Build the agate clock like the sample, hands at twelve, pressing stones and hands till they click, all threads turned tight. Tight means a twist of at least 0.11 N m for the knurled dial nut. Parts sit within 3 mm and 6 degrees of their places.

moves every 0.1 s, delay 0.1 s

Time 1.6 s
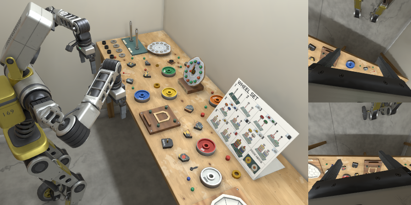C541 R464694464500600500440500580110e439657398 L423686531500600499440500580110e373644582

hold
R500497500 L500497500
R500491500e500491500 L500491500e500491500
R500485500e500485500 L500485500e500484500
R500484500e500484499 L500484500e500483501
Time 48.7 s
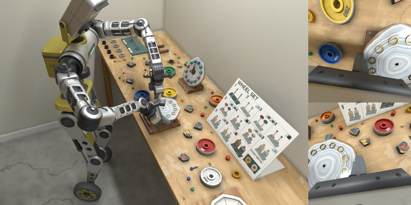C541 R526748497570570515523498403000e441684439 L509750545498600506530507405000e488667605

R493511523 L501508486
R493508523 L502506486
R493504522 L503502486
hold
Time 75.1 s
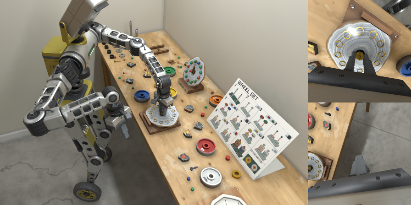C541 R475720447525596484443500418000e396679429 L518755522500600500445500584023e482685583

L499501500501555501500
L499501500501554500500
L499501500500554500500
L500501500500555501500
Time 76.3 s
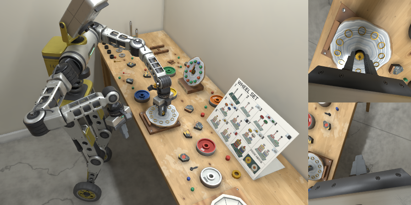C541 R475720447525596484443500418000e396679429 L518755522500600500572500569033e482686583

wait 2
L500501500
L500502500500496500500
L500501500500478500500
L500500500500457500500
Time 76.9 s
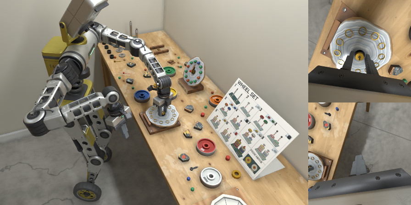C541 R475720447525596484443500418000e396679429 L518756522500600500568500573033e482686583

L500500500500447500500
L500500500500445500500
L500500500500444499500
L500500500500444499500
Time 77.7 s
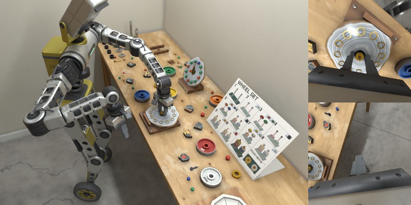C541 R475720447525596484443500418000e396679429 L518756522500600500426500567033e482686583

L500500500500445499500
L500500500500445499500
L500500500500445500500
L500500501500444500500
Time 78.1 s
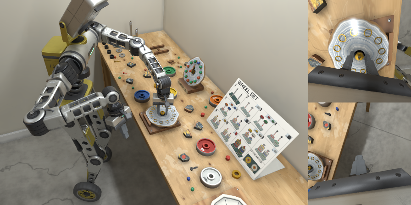C541 R475720447525596484443500418000e395679429 L518756522500600500400500493033e482685583

L500500500500444500500
L500500500500445500500
L500500500500445499500
L500500500500444499500
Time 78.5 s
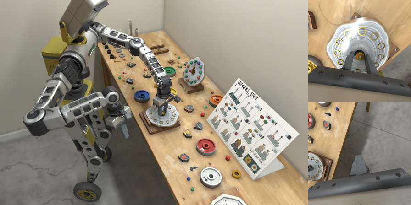C541 R475720447525596484443500418000e395679429 L518756522499600500437500423033e482685582

L500500500500444500500
L500500500500445500500
L500500500500445500500
L500500500500444499500
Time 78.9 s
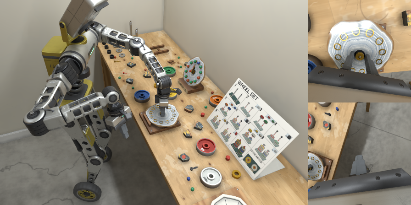C541 R475720447525596484443500418000e395679429 L518756522499600500513500401033e482684582

L500500500500444499500
L500500500500445500500
L500500500500445500500
L500500500500444500500
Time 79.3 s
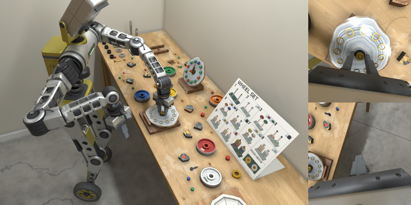C541 R475720447525596484443500418000e395679429 L518756522500600500581500441033e482684582

L500500500500444500500
L500500500500448500500
L500500500500468500500
L500500500500488500500
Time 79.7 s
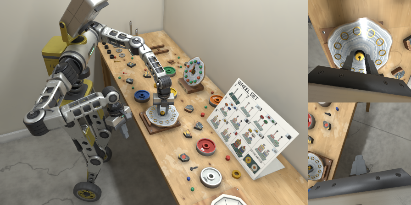C541 R475720447525596484443500418000e395679429 L518756522500600500599500513033e482683582

hold
hold
L499500500500500500486
hold
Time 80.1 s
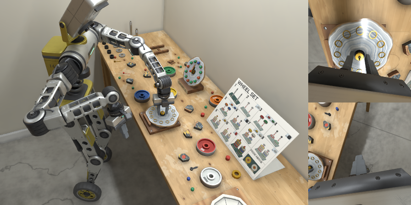C541 R475720447525596484443500418000e395679429 L518756522500600500598500517033e482683582

hold
hold
L500500500500504500500
L500500500500523500500
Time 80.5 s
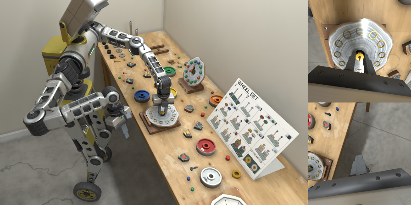C541 R475720447525596484443500418000e395679429 L518756522500600500599500517023e482683582

L500500500500543500500
L500500500500553500500
L500500500500555500500
L500500500500556500500
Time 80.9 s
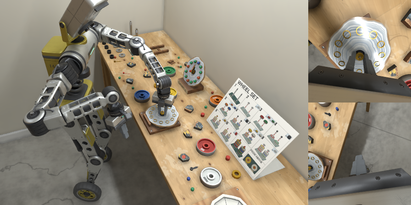C541 R475720447525596484443500418000e395679429 L518756522500600500590500457023e482683582

L500500501500556500500
L500500501500555500500
L500500500500555500500
L500500500501556500500
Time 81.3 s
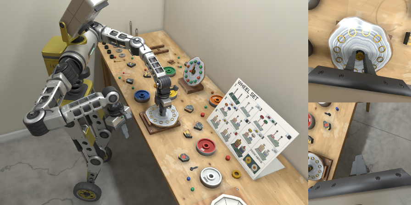C541 R475720447525596484443500418000e395679429 L518756522500600500531500405023e482684583

L500500500501556500500
L500500501500555501500
L500500501500555501500
L500500501500555500500
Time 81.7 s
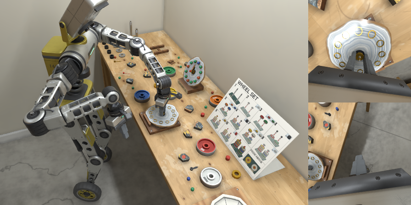C541 R475720447525596484443500418000e395679429 L518756522500600500452500412023e482685583

L500500501500556500500
L500500501500556500500
L500499501501555500500
L500499501501555500500
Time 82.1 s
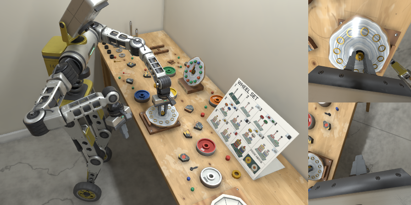C541 R475720447525596484443500418000e395679429 L518756522500600500403500475023e482685583

L500499501500556500500
L500499501500556501500
L500499501501555500500
L500499501501555500500
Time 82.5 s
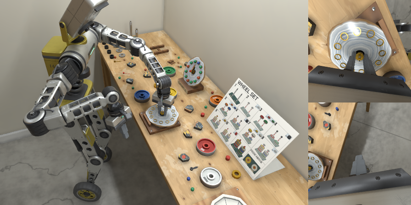C541 R475720447525596484443500418000e395679429 L518756522500600500415500553023e482686583

L500499501500556500500
L500499501500556501500
L500499501501555500500
L500499500501555500500
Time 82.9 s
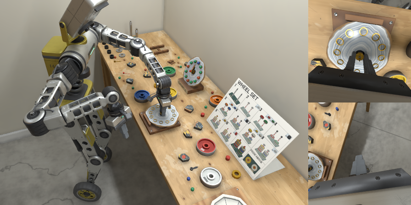C541 R475720447525596484443500418000e395679429 L518756522500600499480501598023e482686584

L500499501501555500500
L500499501500556500500
L500499500500552500500
L500499500501533500500
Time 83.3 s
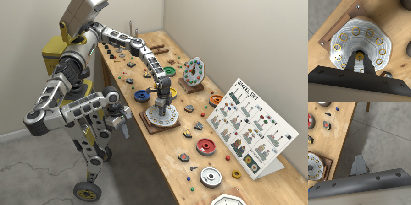C541 R475720447525596484443500418000e395679429 L518756522500600499557501582023e482686584

hold
L500499500500502500500
hold
L500499500500500500510
hold
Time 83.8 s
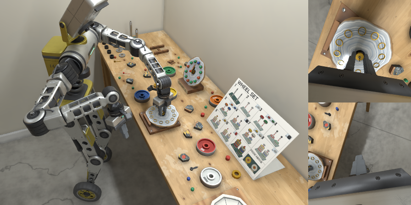C541 R475720447525596484443500418000e395679429 L518756522500600500572500570023e482687583

hold
L500500500
L500500500500496500500
L500500500500478500500
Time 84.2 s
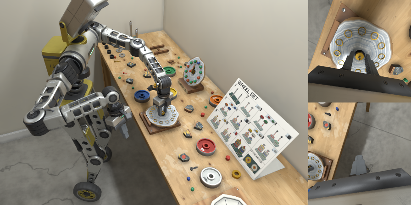C541 R475720447525596484443500418000e395679429 L518756522500600500572500570033e482686583

L500500500500457500500
L500500500500447500500
L500500500500445500500
L500500500500445500500
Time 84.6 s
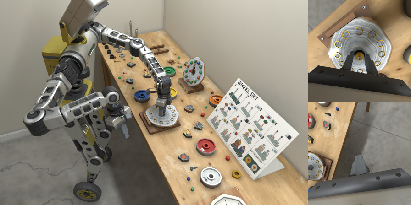C541 R475720447525596484443500418000e395679429 L518756522500600500528500596033e482686583

L500500500500444500500
L500500500500444499500
L500500500500445499500
L500500500500445500500e500496499
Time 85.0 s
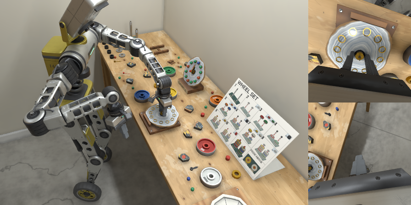C541 R475720447525596484443500418000e395679429 L518756522500600500449500586033e482686583

L500500500500444500500
L500500500500444500500
L500500500500445500500
L500500501500445500500
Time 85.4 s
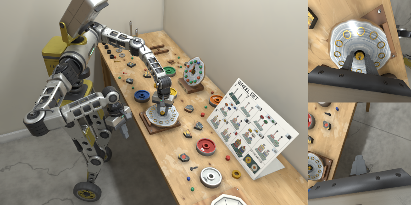C541 R475720447525596484443500418000e396679429 L518756522500600500403500522033e482685583

L500500500500445499500
L500500500500445499500
L500500500500444500500
L500500500500444500500
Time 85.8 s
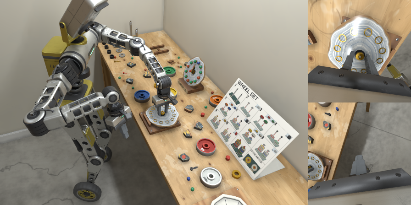C541 R475720447525596484443500418000e396679429 L518756522500600500416500445033e482685583

L500500500500445500500
L500500500500445499500
L500500500500445499500
L500500500500444500500
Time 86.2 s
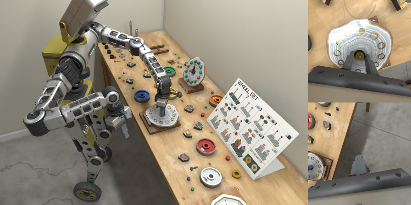C541 R475720447525596484443500418000e396679429 L518756522500600500482500402033e482684583

L500500500500444500500
L500500500500445500500
L500500500500445500500
L500500500500444500500
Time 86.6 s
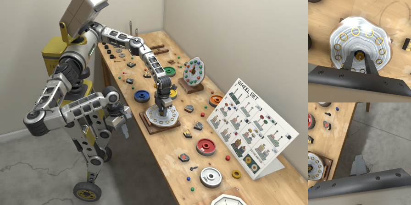C541 R475720447525596484443500418000e396679429 L518756522500600500559500419033e482684582

L500500500500444499500
L500500500500445499500
L500500500500449500500
L500500500500467500500
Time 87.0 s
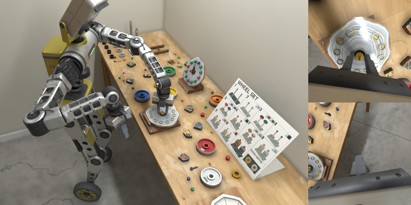C541 R475720447525596484443500418000e396679429 L518756522500600500599500488033e482683582

hold
L500500501500498500500
hold
L500500500
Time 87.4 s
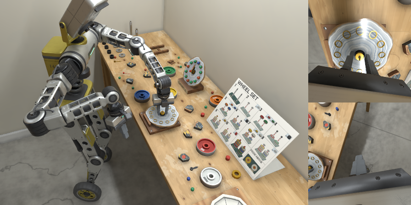C541 R475720447525596484443500418000e396679429 L518756522500600500599500517033e482683582

L500500499500500500486
hold
L500500500
hold
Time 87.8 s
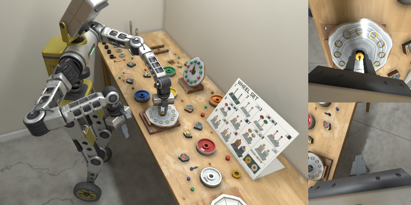C541 R475720447525596484443500418000e396679429 L518756522500600500598500517023e482683582

L500500500500504500500
L500500500500523500500
L500500500500543501500
L500500500500553501500
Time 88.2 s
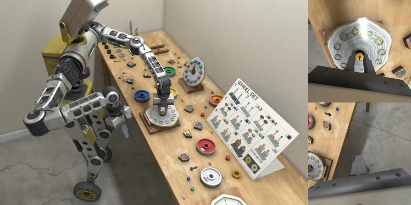C541 R475720447525596484443500418000e396679429 L518756522500600500600500495023e482683582

L500500500500555500500
L500500500500556500500
L500500500500556500500
L500500500500556500500
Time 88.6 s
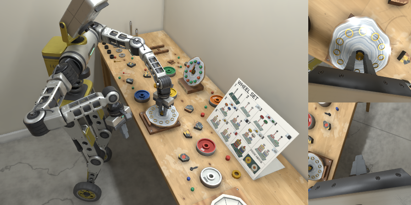C541 R475720447525596484443500418000e396679429 L518756522500600500565500424023e482684582

L499500500500556500500
L499500500500555500500
L500500500500555501500
L500500500501556501500
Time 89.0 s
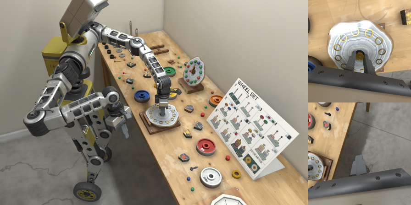C541 R475720447525596484443500418000e396679429 L518756522500600500490500400023e482685583

L500500501500556500500
L500500501500556500500
L500499501500555500500
L500499501500555500500
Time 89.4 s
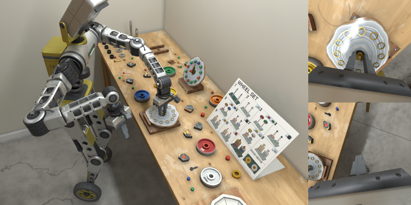C541 R475720447525596484443500418000e396679429 L518756522500600500421500439023e482685583

L500499501500556500500
L500499501501556500500
L500499501501555500500
L500499501500555500500
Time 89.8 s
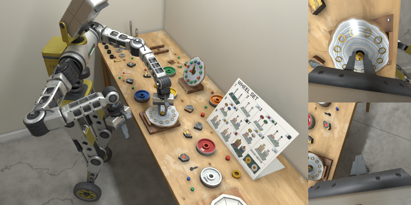C541 R475720447525596484443500418000e396679429 L518756522500600500401500516023e482686583

L500499501500556501500
L500499501501556501500
L500499501501556500500
L500499501500555500500
